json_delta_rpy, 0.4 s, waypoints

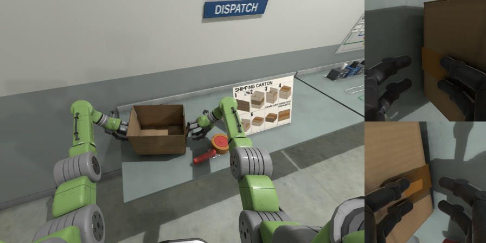R 619 -88 70, 1 65 -76, -5 -76 -65, 37, tips 18 -27 147, 18 26 147, -18 26 146, -18 -26 147. L 636 244 72, 6 -60 -80, -11 -80 59, 36, tips 18 26 146, 18 -26 147, -18 -26 147, -18 26 147. Base. Camera 116 -5 696, 69 -5 -72, -7 -100 0

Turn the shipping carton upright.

{"right": {"position": {"x": 0.8, "y": 3.4, "z": -22.3}, "rotation": {"roll": -0.5, "pitch": 10.3, "yaw": -0.7}, "thumb": {"thumb_x": 1.0, "thumb_y": 0.3, "thumb_z": -0.1}, "index": {"index_x": 0.0, "index_y": 0.3, "index_z": 0.1}, "middle": {"middle_x": 0.0, "middle_y": 0.8, "middle_z": 0.2}, "ring": {"ring_x": 0.0, "ring_y": -15.6, "ring_z": 1.0}}, "left": {"position": {"x": 1.9, "y": -4.1, "z": -22.3}, "rotation": {"roll": 1.6, "pitch": 9.3, "yaw": 0.8}, "grip": 0.31, "thumb": {"thumb_x": 0.2, "thumb_y": 2.5, "thumb_z": 1.1}, "index": {"index_x": 0.0, "index_y": 0.1, "index_z": 0.0}, "middle": {"middle_x": 0.0, "middle_y": -0.8, "middle_z": 0.0}, "ring": {"ring_x": 0.0, "ring_y": 13.3, "ring_z": 0.9}}, "base": {"forward": 0.0, "left": -0.1, "turn_left": 0.0}}
